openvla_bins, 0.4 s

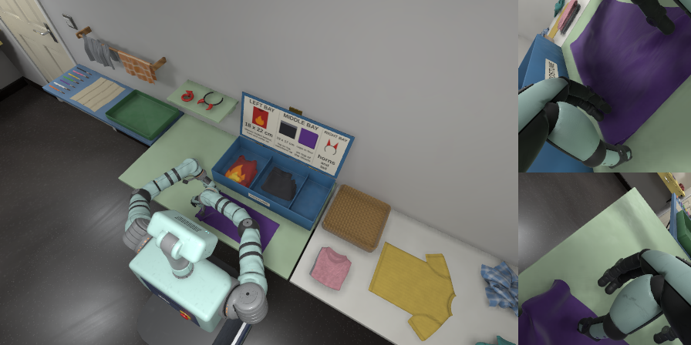R -316 184 1496, 3 58 82, -86 -40 32, 43, tips 13 11 104, 18 67 105, 3 67 105. L -257 102 1557, 7 50 86, -86 -41 31, 44, tips 13 -11 105, 18 -68 105, 3 -68 105. Base. Camera 1385, 1 -56 -83

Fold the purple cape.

127 133 136 129 126 129 139 128 128 128 128 128 128 128 128 128 128 131 134 127 127 129 140 128 128 128 128 128 128 128 128 128 128 128 128
